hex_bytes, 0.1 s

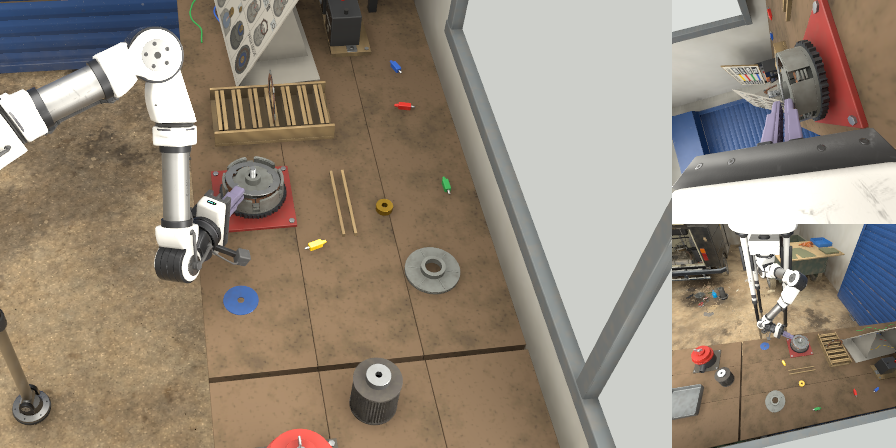R -104 1393 1191, 40 20 89, -7 98 -18, 4. Base. Camera 2274, 5 78 63, 100 -6 0

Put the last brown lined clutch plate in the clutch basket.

8007D67957E47CE791D06800800800
